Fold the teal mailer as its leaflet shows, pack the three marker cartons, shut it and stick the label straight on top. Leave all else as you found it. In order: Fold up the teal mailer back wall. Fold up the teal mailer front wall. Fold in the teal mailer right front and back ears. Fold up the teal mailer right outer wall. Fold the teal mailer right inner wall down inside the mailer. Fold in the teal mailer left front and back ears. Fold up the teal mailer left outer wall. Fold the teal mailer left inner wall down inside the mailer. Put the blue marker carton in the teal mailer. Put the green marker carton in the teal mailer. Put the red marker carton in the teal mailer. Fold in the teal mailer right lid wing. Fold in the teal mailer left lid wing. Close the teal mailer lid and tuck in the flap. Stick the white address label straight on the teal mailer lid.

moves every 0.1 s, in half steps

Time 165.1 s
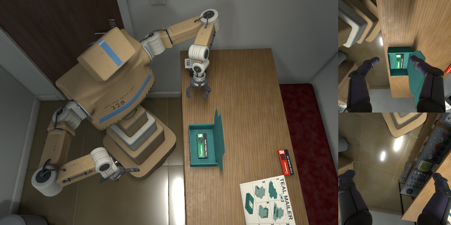C567 R436814299500600501595500530126t500406633i500592634e386735283 L535811409501598479600500504072t500545646i500456647e546739474

R499454501e503458500 L497454500e503466494
R497456503e503458500 L497456503e503466494
R497454503e503456500 L499452501e503466497
R499454501e503456500 L497452500e503466494
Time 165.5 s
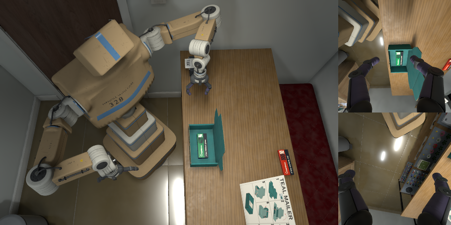C567 R436805299500600500595500530126t500406633i500592634e386726283 L535802408501598479600500504072t500545646i500456647e547732474

R499450501e503454500 L497450500e503464494
R499452501e503456500 L496454501e503464494
R497454503e503456500 L499454501e501464496
R499456501e503456500 L499454501e501462496
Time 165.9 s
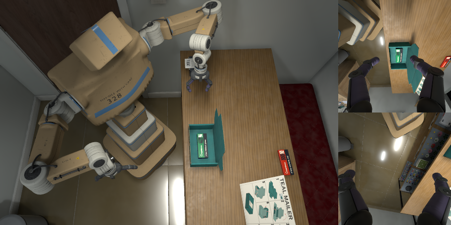C567 R436795299500600501595500530126t500406633i500592634e386717283 L535792408501598479600500504072t500545646i500456647e547724473

R497454500e503456500 L499452501e501458496
R497454500e503456500 L497454503e501456496
R497452503e503454500 L496452501e500454497
R497452503e503454500 L497452500e500454497
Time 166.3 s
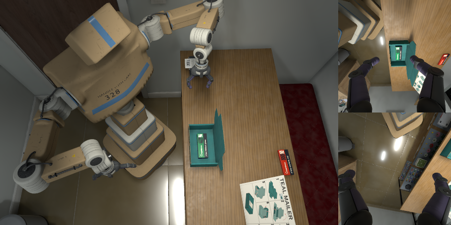C567 R436786299500600501595500530126t500406633i500592634e386707283 L535783408501598479600500504072t500545646i500456647e547715473

R497456503e503458500 L497456500e501458496
R497462500e504462499 L499462501e501460496
R497470500e504468499 L497470503e503468497
R499480501 L497480503e501482499
